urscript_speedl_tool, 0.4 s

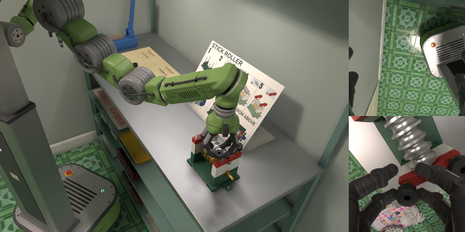R 146 650 629, 0 100 0, 100 0 4, 19, tips 18 -18 146, 18 18 147, -18 19 147, -18 -19 147. L -585 648 1410, 0 100 0, 63 0 -78, 126, tips 18 74 147, 18 -74 147, -18 -74 147, -18 74 147. Base. Camera 809, 1 63 77, 100 -2 0

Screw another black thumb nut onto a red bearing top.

speedl(in_tool([-0.016, 0.035, 0.000, 0.00, 0.01, 2.18]), a=5) # right
rq_move(215) # right
set_thumb([0.000, 0.000, 0.000]) # right
set_index([0.000, 0.000, 0.000]) # right
set_middle([0.000, 0.000, -0.003]) # right
set_ring([0.000, 0.000, 0.000]) # right
speedl(in_tool([0.001, 0.000, 0.000, 0.00, 0.00, 0.00]), a=5) # left
rq_move(0) # left
set_thumb([0.000, 0.000, 0.000]) # left
set_index([0.000, 0.000, 0.000]) # left
set_middle([0.000, 0.000, 0.000]) # left
set_ring([0.000, 0.000, 0.000]) # left
set_base([0.000, 0.000, 0.000])
